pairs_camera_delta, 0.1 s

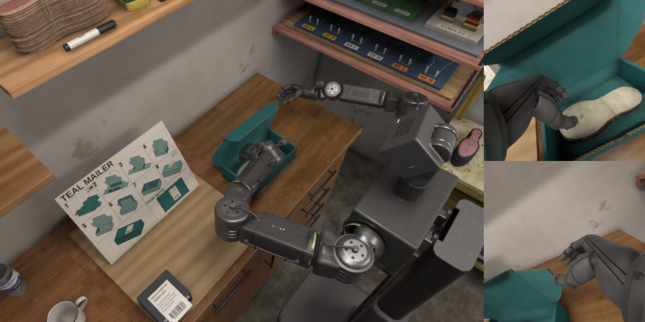R 165 -254 1443, -83 55 -1, -47 -70 53, 28, tips 13 19 104, 17 59 105, 4 59 105, -11 60 102, -23 62 92. L 47 -13 1333, 13 41 90, 75 56 -36, 38, tips 13 -13 105, 17 -63 105, 3 -65 106, -11 -66 102, -24 -64 92. Base. Camera 2082, 1 -61 -79

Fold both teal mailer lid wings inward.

R: position x=+0 y=+0 z=+0 rotation rx=+0.0 ry=+0.1 rz=+0.0 grip=-1 thumb thumb_x=+0 thumb_y=+0 thumb_z=+0 index index_x=+1 index_y=+0 index_z=+0 middle middle_x=+0 middle_y=+0 middle_z=+0 ring ring_x=+0 ring_y=+0 ring_z=+0 little little_x=+0 little_y=+0 little_z=+0 | L: position x=-50 y=+31 z=-49 rotation rx=+13.5 ry=+4.9 rz=-8.4 grip=-6 thumb thumb_x=+0 thumb_y=-3 thumb_z=+0 index index_x=+0 index_y=+3 index_z=+0 middle middle_x=+0 middle_y=+5 middle_z=+0 ring ring_x=+0 ring_y=+4 ring_z=+0 little little_x=+0 little_y=+2 little_z=+0 | base forward=+0 left=+0 turn_left=+0.0
